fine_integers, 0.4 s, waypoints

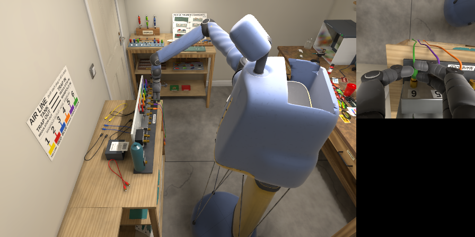R 720 -477 918, 3 7 -100, -32 95 6, 1, tips 0 -15 159, 15 5 159, -15 12 162. Base. Camera 144 859 2076, 21 -70 -69, -96 -28 0
72015,-47651,91812,-5039,30611,987,129,0,-1545,15937,1517,501,15918,-1517,1166,16176,0,0,0

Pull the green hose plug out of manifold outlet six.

70860,-48028,91717,-5041,30696,1522,25,0,323,14645,1517,-708,15104,-1517,-816,15047,23,7,4
